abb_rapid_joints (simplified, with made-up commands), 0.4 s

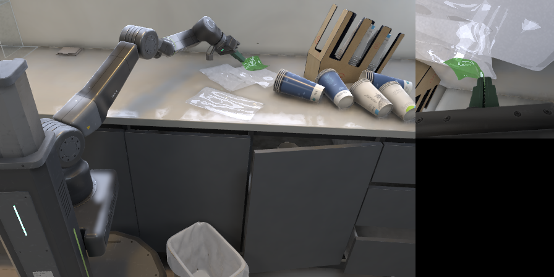R joints 33 74 22 -42 54 29, 698 -623 837, 14 -74 -66, 76 51 -41, 1. Torso joints 276. Camera -759 -367 1422, 82 -6 -57, -7 -100 1
MoveAbsJ [33.3,73.7,21.6,-41.8,54.5,29.0], v10, fine, tool0;
g_MoveTo 1.4;
Set_torso [276.4];

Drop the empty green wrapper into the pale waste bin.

MoveAbsJ [33.3,72.1,21.4,-41.0,55.7,27.6], v60, fine, tool0;
g_MoveTo 0.0;
